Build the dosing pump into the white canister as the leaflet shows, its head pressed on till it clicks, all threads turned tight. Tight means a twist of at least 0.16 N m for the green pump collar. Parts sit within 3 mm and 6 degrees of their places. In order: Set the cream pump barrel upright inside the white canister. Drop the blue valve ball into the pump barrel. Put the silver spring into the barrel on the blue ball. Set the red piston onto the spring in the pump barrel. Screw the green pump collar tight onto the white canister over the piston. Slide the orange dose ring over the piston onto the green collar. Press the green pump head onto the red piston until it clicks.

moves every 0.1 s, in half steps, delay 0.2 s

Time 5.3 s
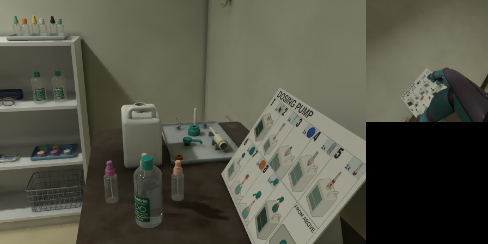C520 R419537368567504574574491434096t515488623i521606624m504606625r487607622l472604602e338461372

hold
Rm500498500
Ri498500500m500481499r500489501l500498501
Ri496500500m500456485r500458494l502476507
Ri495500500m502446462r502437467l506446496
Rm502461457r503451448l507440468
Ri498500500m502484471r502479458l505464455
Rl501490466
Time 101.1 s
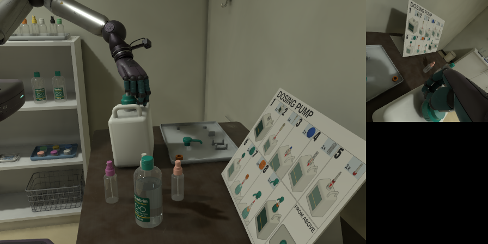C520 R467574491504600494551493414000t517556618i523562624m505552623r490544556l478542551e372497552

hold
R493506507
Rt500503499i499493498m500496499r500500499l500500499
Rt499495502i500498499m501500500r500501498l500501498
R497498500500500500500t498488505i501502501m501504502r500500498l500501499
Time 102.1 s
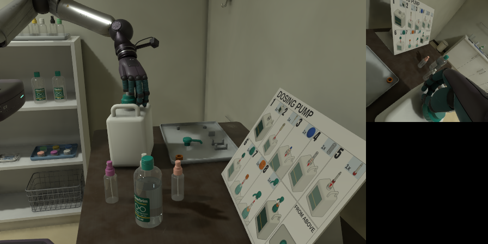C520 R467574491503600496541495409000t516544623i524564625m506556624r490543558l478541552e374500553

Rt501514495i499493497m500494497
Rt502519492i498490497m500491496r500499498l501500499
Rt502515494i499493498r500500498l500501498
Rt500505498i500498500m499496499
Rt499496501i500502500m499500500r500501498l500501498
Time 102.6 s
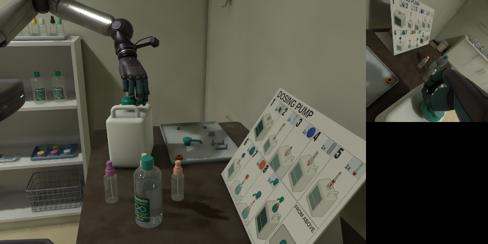C520 R468574491503600496541495409000t517551621i523559624m507554624r490543560l478542554e374500553

Rt499494502i500503501m500501501l500500499
Rt499496501r500499499l501498500
Rt499499500i500501500m500499500r500497500l501498501
Rt500509497i499495499m500495498r500497501l501498501
Rt501518493i499491497m499491496r500498499
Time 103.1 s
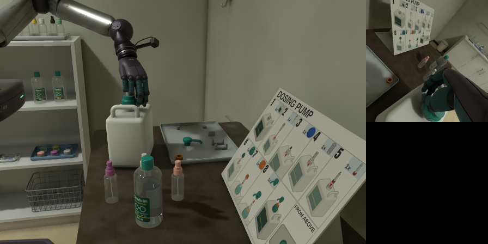C520 R468574491503600496541495409000t516546622i523562625m506555625r490544559l478542553e374500553

R495502506t501517492i499491497m499491495r500500498l500500499
R499502506t500508497i500496499m500495498l500501498
R502502503t499498501i500501500m501499500r499501498
R507502500t499494502i500502501m500501501r499500498
R509500496r500499499l501499500
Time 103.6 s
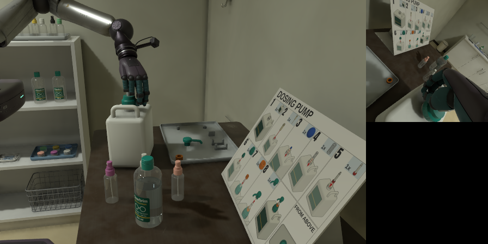C520 R468574490503600496541495409000t517550622i524560625m506553625r490544559l478542552e375500553

R511498495r500497500l501498501
R511494495m500499499l501498502
R513484493t500509497i499495498m500495497r500498501
R514470492500500500500t500517492i499491496m500491495r500500499
R509450491502500503500t500514493i499493497m500493496r500501497l500501498
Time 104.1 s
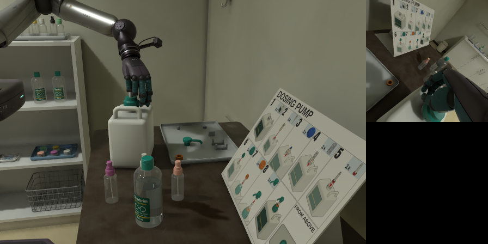C520 R471573490503600495541494409000t517548622i523560625m506553624r490542560l478540554e377501552

R505434494505500504500t499503498i500498499m500498499
R499424498505500504500t497492503i500499502m500499502r500498508l501499506
R493424500
R491434501504500502500t498494502i500497501r500499507
R491450501i500494499
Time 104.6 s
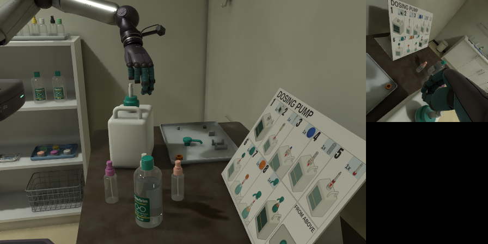C520 R472561489501600497541497409000t516545623i524559626m506551625r490540564l479539558e377494548

R493468500i500493499
Rt498499499i500498499m500499499
Rt499502499i499499499m500498499r500500498l500500499
Rt499503499i499499499r500500497l500500497
Rr500500497
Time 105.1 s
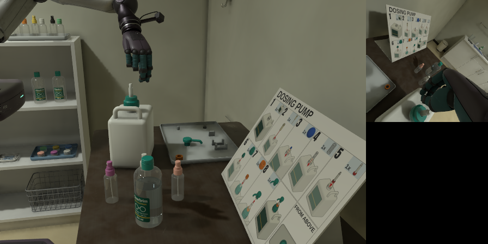C520 R471555490501600499541498409000t516543623i524554625m506550625r490540566l479539559e375491547

Rr500500497l500500498
R496498498500498500500t498501500i500499500m500499500
R488496497503490500500t498492501i501507501m500509501r500501500
R476492497504478502500t498476502i501520502m501522502r500500502l500500502
R462492498504466502500t498468501i501528500m500533502r500500504l500500504
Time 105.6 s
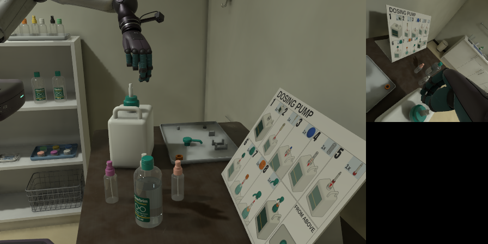C520 R471555490501600499542499409000t516542624i524556625m506551625r490540562l478540556e374490547

R453494499503456500500t500474499i499521499m500523499r500500502l501499503
R453496499500452500500t501487499i499511499m500513498r500500502l501500501e434436463
R458498500500444500500e439428445
R473500500500424500500
R483502497500404500500l500500501
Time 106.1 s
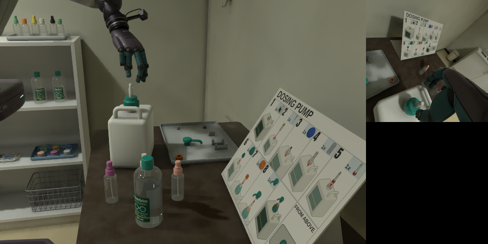C520 R463554490500600500566500425059t515510625i524584626m506584625r490540566l479539559e363477540

R492500496500400500500
R496498498500408497500
R497496500500418497500e502434338
R498496501500424497500
R497496500500428497500e513472387
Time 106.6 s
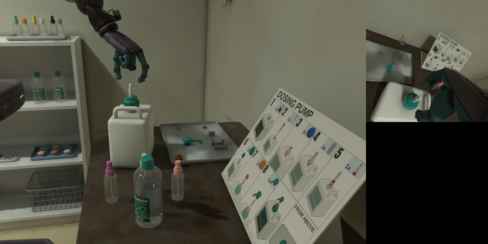C520 R461555490499600500598502479060t515509625i524584626m507584625r490540566l479539560e360456507

R498494497502428499500
R498492497502426499500
R499494498502426499500
R500496500502414496500
R500496500502396496500
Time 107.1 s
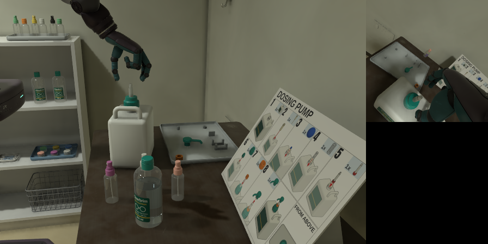C520 R460554490498600500596502529060t515509625i524584626m507584625r490540566l479539560e364453490

R502496499503378498500e589524493
R502498499503364498500
R500500497504356499500
R498500497503352500500
R497500495503350500500
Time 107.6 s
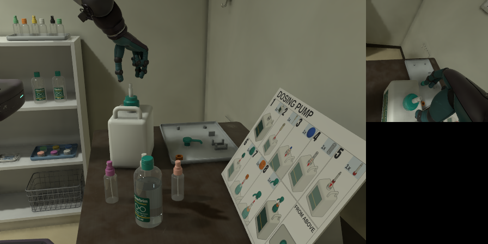C520 R461554491500600499544500590060t515510625i524584626m507584625r490540566l479539560e380457487

R495502496501350502500e606560497
R495502496501350502500
R495502496500350503500
R497510495500362503500e568554520
R498528497500390503500e552546514
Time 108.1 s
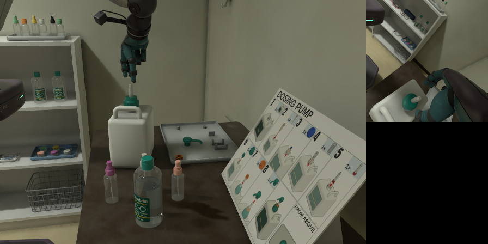C520 R461554490501600501445500584060t515510625i524584626m507584625r490540566l479539560e400468486

R497550500500420503500e542538504
R496570498498444501500e537534493
R498578497498460501500e535532490
R498574497498474501500e531528485
R499562498500484500500e524524483
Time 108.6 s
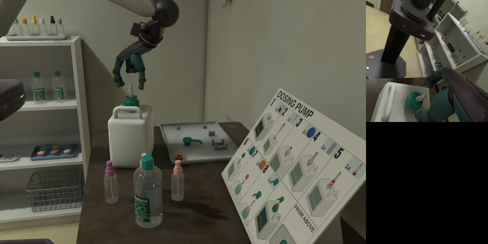C520 R461563490500600501408499540060t515510625i524584626m507584625r490540566l479539560e409476486

R497546500e518518487
R497530500499496498500e511512492
R497516500e506506498
hold
R499502498500500500500
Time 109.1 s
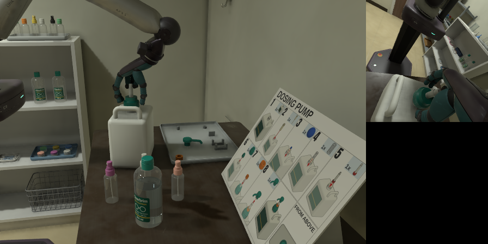C520 R461573490500600500406500533060t515510625i524584626m507584625r490540566l479539560e412479484

hold
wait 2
Rt500505500i500496500m500495500
hold
Ri500496500m500495500
Rt500504500i500495500m500495500
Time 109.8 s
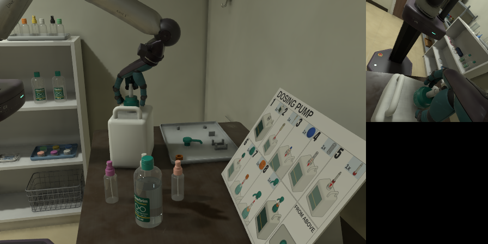C520 R461573490500600500406500533055t515512625i524582626m507582625r490540566l479539560e412479484

Rt500504500i500495500m500495500
Rt500504500i500494500m500495500
Rt500504500i500494500m500495500
Rt500502499i500498499m500499499
Rt500511498i499494498m500495498r500500498l500500498
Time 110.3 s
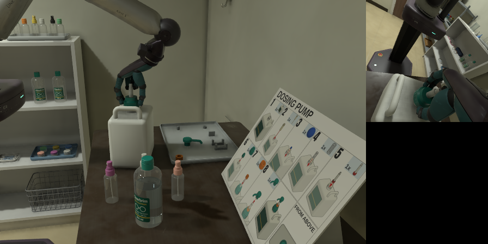C520 R461573490500600500406500533043t515517624i524574626m507575625r490540566l479539560e412479484

Rt501521496i499490498m499491497r500500497
R499498498500504500500t502525495i499487498m499488497r500500497l501500497
R497498500500514500500r500500497
R497500500500538500500t502524494i498486497m500488497r500500497l501501497
R497500500500578500500r500500497
R497500500500614500500t502525494r500500497l500500498
R500500500500636500500r500501497l500500498e455456475
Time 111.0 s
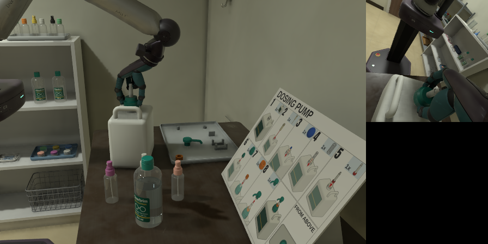C520 R461573490500600500410500544040t515519624i524573626m506573625r490540561l479540555e411478482

R500500500500646500500
R502500499500648500500r500501498l500501498
R502500499500650500500
R500500497500650500500e415442512
R500500497500638500500r499501499l500501499
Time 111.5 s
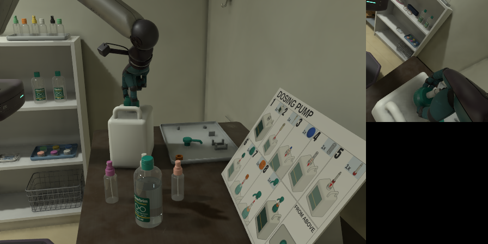C520 R461574490500600500483500598040t515518624i524573625m506573625r490541558l479541552e400468478

R498500497500610500500
R498500497500582500500
R498500497499562498500r500501499
R499500498499552498500
R499500498499550498500
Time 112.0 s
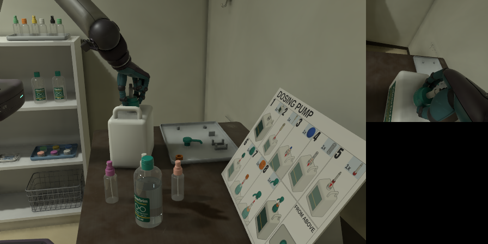C520 R461574490499600501560500580040t515518625i524573625m506573625r490542557l478542551e387460481

R499500498500560500500
R500500497500590500500
R499500498498606501500
R498500497498600501500
R498500497499582498500
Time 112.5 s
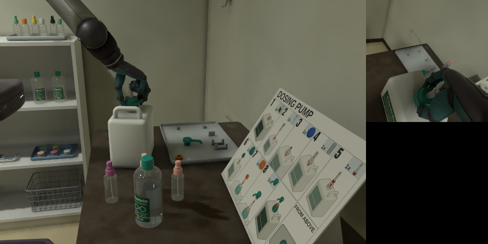C520 R461574490499600501589500545040t515518625i524573625m506573625r490543556l478542551e379457485

R498502497499566498500
R498502497499560498500
R499502498497558500500e480536647
R499502498498562501500
R500500497498570501500e471586693
